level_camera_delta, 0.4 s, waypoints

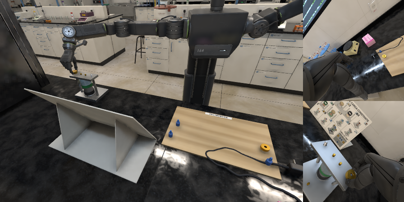R -454 364 790, 1 100 -1, -13 -1 -99, 16, tips 13 19 105, 12 56 105, 6 38 53, -8 35 48, -18 34 43. L 578 185 492, 0 100 0, 10 0 99, 81, tips 13 10 103, 18 -89 104, 3 -90 105, -11 -90 102, -24 -88 86. Base. Camera 1424, -3 60 80, 100 5 0

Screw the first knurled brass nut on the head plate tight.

R500500500500500500506t491497500i509503500m500500502r500499504l500499502 L500500500 B500500500
